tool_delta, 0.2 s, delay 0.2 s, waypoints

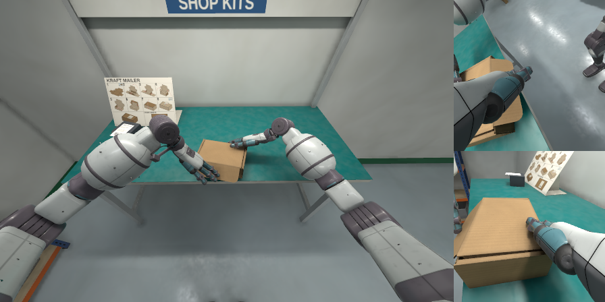R 98 631 521, -25 91 -34, -78 3 63, 36, tips 73 128 92, 37 178 119, 6 190 126. L -173 577 379, -32 95 2, -95 -32 3, 35, tips 73 -128 92, 38 -177 120, 6 -189 126. Base. Head 0 48. Camera 1456, 0 74 67, 100 0 0

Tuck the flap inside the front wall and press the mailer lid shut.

R500500501501500500499t498500500i500500500m500499500 L496498506497501498499t499499499i499501501m497504504 B500500500 E500499
